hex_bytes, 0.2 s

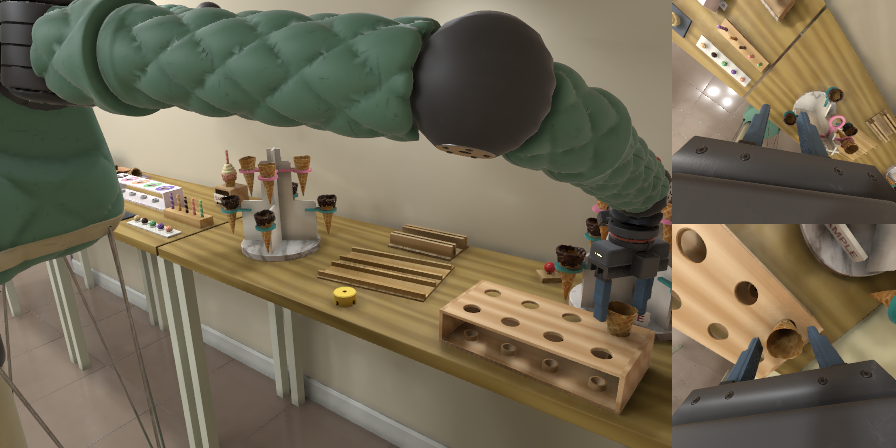R 453 441 760, 0 100 0, 98 0 22, 64. L -360 130 1586, -1 100 0, 99 1 -14, 39. Base. Camera 555, -1 33 94, 100 4 0

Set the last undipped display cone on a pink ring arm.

80480982B8008008006BB800800800800800800A62800800800
